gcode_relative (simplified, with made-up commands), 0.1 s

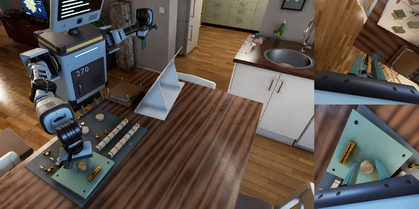R 610 -478 51, 0 0 -100, -59 -81 0, 47. L 290 334 217, 1 -1 -100, 44 -90 1, 29. Base. Camera 1154 -691 780, -46 63 -63, 81 59 0

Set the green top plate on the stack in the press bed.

T1 G91 G1 X0.2 Y0.3 Z0.3 A0.0 B0.0 C0.0 S26.8
